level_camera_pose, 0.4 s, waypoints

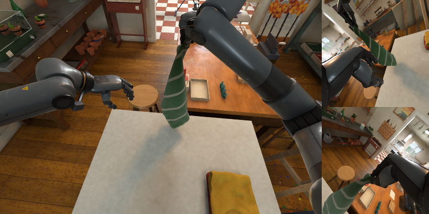R 88 281 523, -5 97 23, -25 -24 94, 0, tips 17 35 125, 24 52 125, 6 53 125, -13 48 121. L -145 420 358, 14 99 10, -80 17 -58, 50, tips 17 -13 124, 27 -80 124, 6 -80 124, -16 -80 121. Base. Head 0 52. Camera 1565, 0 79 62, 100 0 0
R522570381495597523475476594000t500500500i500500500m500500500r500500500 L464605339514599510420517442050t500500500i500500500m500500500r500500500 B500500500 E500500

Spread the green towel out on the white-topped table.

Rt502521493i499487495m500494498r500501500 L464605340514599510420517442050i500499501 E501500
